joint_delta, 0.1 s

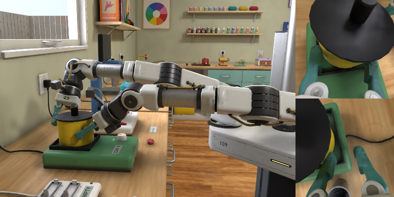R joints 8 68 -71 49 -85 -88 -101, 611 -425 99, 46 30 -84, 69 -71 14, 30. L joints -15 76 72 43 123 -37 -13, 580 -304 98, 35 -71 -61, -90 -44 0, 72. Torso joints 484. Camera 949 403 365, -63 -75 -21, -76 65 1

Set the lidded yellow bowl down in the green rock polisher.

R491503504514501499491503 L485511495481496504502500
